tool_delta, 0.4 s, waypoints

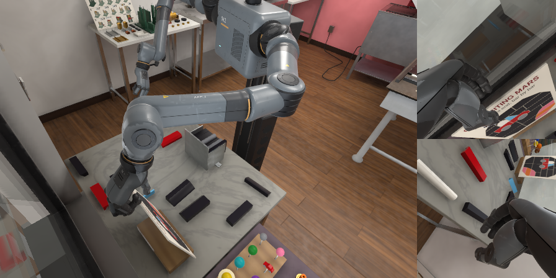R -324 695 1024, -57 82 -7, 45 23 -86, 27, tips 17 25 123, 26 69 125, 6 69 125, -13 40 67. L -147 519 322, 24 95 19, 73 -31 61, 35, tips 16 -21 124, 26 -72 124, 6 -72 125, -13 -41 67. Base. Camera 854, 4 69 72, 100 -6 0

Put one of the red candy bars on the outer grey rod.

R500500500500500500501t500500500i500500500m500500500r500500500 L500500487500500500501t500500500i500500500m500500500r500500499 B500500500
